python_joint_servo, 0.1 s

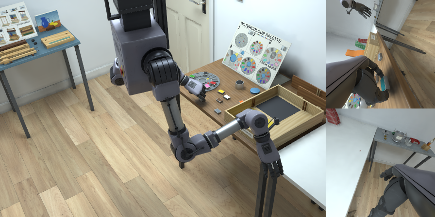R joints 1 13 107 -11 -97 96, 439 -401 129, 25 23 -94, -2 -97 -24, 96, tips 15 -12 123, 26 105 124, 5 106 125, -16 106 122, -40 102 103. L joints -25 18 112 50 -41 -87, 374 276 26, 55 13 -83, -38 92 -11, 20, tips 15 -21 124, 22 -67 126, 5 -44 70, -11 -40 62, -27 -38 57. Torso joints 634. Base. Camera -222 -1359 1307, 17 77 -61, 96 -28 -8
right.servo_j([0.025, 0.223, 1.866, -0.195, -1.689, 1.671])
right.gripper.move(0.096)
right.move_thumb(0.015, -0.012, 0.123)
right.move_index(0.026, 0.105, 0.124)
right.move_middle(0.005, 0.106, 0.125)
right.move_ring(-0.016, 0.106, 0.122)
right.move_little(-0.040, 0.102, 0.103)
left.servo_j([-0.437, 0.310, 1.960, 0.877, -0.717, -1.523])
left.gripper.move(0.020)
left.move_thumb(0.015, -0.021, 0.124)
left.move_index(0.022, -0.067, 0.126)
left.move_middle(0.005, -0.044, 0.070)
left.move_ring(-0.011, -0.040, 0.062)
left.move_little(-0.027, -0.038, 0.057)
torso.move(0.634)
base.move(0.000, 0.000, 0.000)

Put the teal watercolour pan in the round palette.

left.servo_j([-0.465, 0.319, 2.015, 0.777, -0.687, -1.382])
left.gripper.move(0.005)
left.move_thumb(0.015, -0.026, 0.124)
left.move_index(0.022, -0.062, 0.124)
left.move_middle(0.005, -0.044, 0.069)
left.move_ring(-0.011, -0.041, 0.062)
left.move_little(-0.027, -0.039, 0.055)
